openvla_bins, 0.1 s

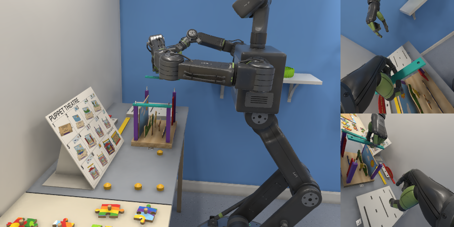R 7 -282 1793, -24 96 16, -79 -10 -60, 26, tips 16 18 124, 15 75 126, 7 43 74, -10 41 66, -21 39 60. L -40 -171 1550, -3 94 33, -11 32 -94, 10, tips 17 -29 107, 18 -63 108, 6 -45 63, -10 -43 56, -22 -42 50. Base. Camera 1413, 2 -95 -32

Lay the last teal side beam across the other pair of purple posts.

128 128 128 128 129 128 70 128 128 128 128 128 128 128 128 128 128 128 128 128 128 128 128 128 128 128 128 128 0 128 128 128 128 128 128 128 128 128 128 128 128 128 128 128 133 113 128
